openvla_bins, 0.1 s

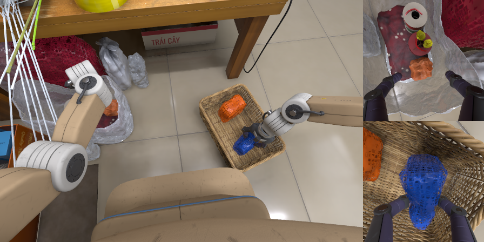R 298 82 763, 1 34 94, 72 65 -24, 27, tips 0 -25 146, 0 19 147. L -322 -89 718, -22 15 96, 5 -98 17, 88, tips 0 52 146, 0 -52 147. Camera 845, 0 -36 -93

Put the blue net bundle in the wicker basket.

128 130 131 128 128 128 48 128 128 128 128 128 128 127 128 132 129 129 130 178 128 128 128 128 128 128
